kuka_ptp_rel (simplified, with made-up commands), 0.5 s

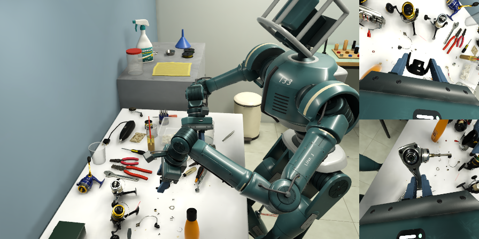R joints 55 30 -58 116 -108 77 -36, 404 12 920, 9 58 -81, 93 24 28, 13. L joints 55 30 -41 90 -119 89 32, 570 144 920, 30 -33 -89, -18 -94 29, 56. Torso joints 355. Base. Camera 691 967 1609, -19 -85 -49, -97 23 -2

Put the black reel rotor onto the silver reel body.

R: PTP_REL {A1 -4.93, A2 6.73, A3 6.98, A4 9.18, A5 3.08, A6 -5.45, A7 8.31}
R: GRIP(0.2)
L: PTP_REL {A1 -9.11, A2 -3.55, A3 7.41, A4 23.63, A5 -2.37, A6 -5.67, A7 30.15}
L: GRIP(46.4)
SET_torso({t1 -1.0})
